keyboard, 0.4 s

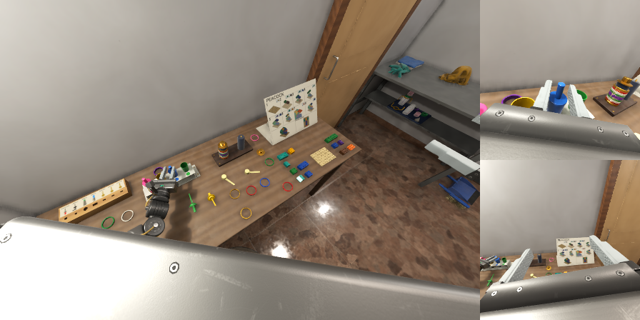R 441 232 227, -41 7 91, 88 -24 41, 110. L -354 686 420, -4 6 100, 100 -1 4, 32. Base. Head 8 55. Camera 816, 0 82 57, 100 0 0

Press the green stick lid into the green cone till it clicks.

L> d8 r33 s31 k6 q5 l23 z8
